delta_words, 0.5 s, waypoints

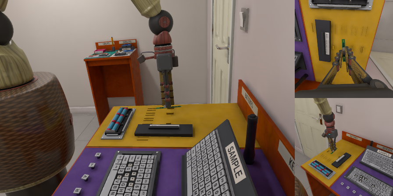R 42 326 726, 1 99 -11, 5 11 99, 8. Camera 394, -4 39 92, 99 11 0

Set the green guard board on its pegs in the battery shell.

R left 93 near 9 tipnear 4 cw 60 tipleft 3 close 7
